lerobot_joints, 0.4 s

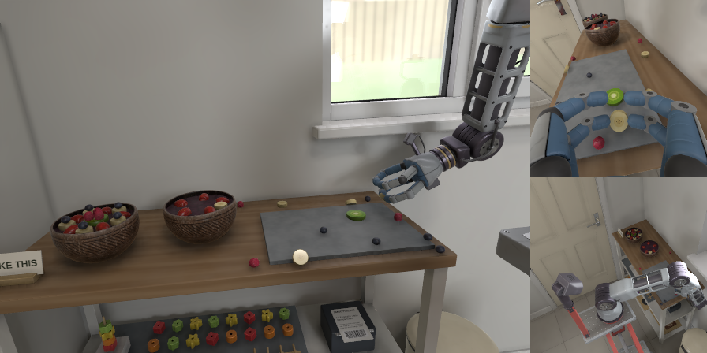R joints 111 66 95 65 70 -61, 232 -544 66, 89 -6 -46, -14 -98 -14, 19, tips 18 -20 130, 18 15 129, -18 20 131, -18 -20 131. Torso joints 523. Camera 559 118 329, -8 -95 -29, -99 10 -5
{"j1.pos": 111.3, "j2.pos": 65.6, "j3.pos": 94.7, "j4.pos": 64.6, "j5.pos": 69.8, "j6.pos": -60.9, "grip.pos": 15, "thumb_x.pos": 18.4, "thumb_y.pos": -19.8, "thumb_z.pos": 129.6, "index_x.pos": 18.4, "index_y.pos": 14.8, "index_z.pos": 129.2, "middle_x.pos": -18.4, "middle_y.pos": 19.5, "middle_z.pos": 130.5, "ring_x.pos": -18.4, "ring_y.pos": -19.7, "ring_z.pos": 130.5, "t1.pos": 523.4}

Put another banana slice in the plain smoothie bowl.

{"j1.pos": 99.7, "j2.pos": 56.0, "j3.pos": 104.4, "j4.pos": 68.4, "j5.pos": 59.5, "j6.pos": -56.0, "grip.pos": 15, "thumb_x.pos": 18.4, "thumb_y.pos": -19.9, "thumb_z.pos": 129.5, "index_x.pos": 18.4, "index_y.pos": 14.7, "index_z.pos": 129.3, "middle_x.pos": -18.4, "middle_y.pos": 16.8, "middle_z.pos": 129.6, "ring_x.pos": -18.4, "ring_y.pos": -17.0, "ring_z.pos": 129.7, "t1.pos": 523.4}
